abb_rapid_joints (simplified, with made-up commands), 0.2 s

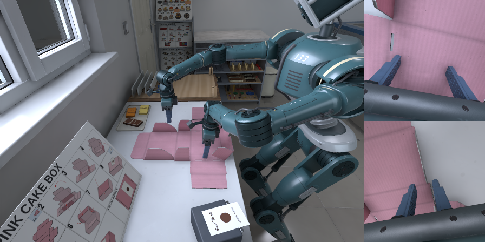R joints 87 11 -100 48 -85 81 -141, 600 -106 89, -2 0 -100, -3 -100 0, 30. L joints 81 22 -106 99 -110 71 -101, 437 46 16, 14 -1 -99, -6 -100 0, 85. Torso joints 343. Base. Camera 512 782 641, 3 -84 -54, -100 -1 -4
T_ROB_R: MoveAbsJ [86.7,11.0,-99.9,48.3,-84.7,80.9,-141.4], v10, fine, tool0;
T_ROB_R: g_MoveTo 30.0;
T_ROB_L: MoveAbsJ [80.8,21.6,-105.8,98.5,-109.9,70.8,-100.6], v10, fine, tool0;
T_ROB_L: g_MoveTo 85.2;
Set_torso [342.7];
Set_base [0.0,0.0,0.0];

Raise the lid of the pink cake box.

T_ROB_R: MoveAbsJ [82.4,7.9,-101.0,42.0,-86.1,77.6,-144.0], v300, fine, tool0;
T_ROB_L: MoveAbsJ [79.7,21.6,-106.5,97.7,-110.8,69.3,-101.3], v30, fine, tool0;
Set_torso [341.9];
